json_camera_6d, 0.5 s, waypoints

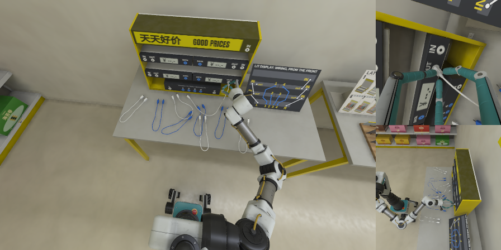R 274 -265 1013, -2 -57 82, -31 78 54, 18, tips 0 -11 198, 15 9 198, -14 10 199. Base. Camera 960, 0 -45 -89
{"arm": {"position": [0.274, -0.265, 1.013], "rotation": [0.951, 0.243, 0.190, -0.308, 0.785, 0.538], "gripper": 0.018, "thumb": [0.000, -0.011, 0.198], "index": [0.015, 0.009, 0.198], "middle": [-0.014, 0.010, 0.199]}, "base": [0.000, 0.000, 0.000]}

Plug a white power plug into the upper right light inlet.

{"arm": {"position": [0.261, -0.163, 0.960], "rotation": [0.984, 0.174, 0.043, -0.173, 0.864, 0.473], "gripper": 0.041, "thumb": [0.000, -0.026, 0.199], "index": [0.024, 0.013, 0.199], "middle": [-0.023, 0.013, 0.199]}, "base": [0.000, 0.000, 0.000]}
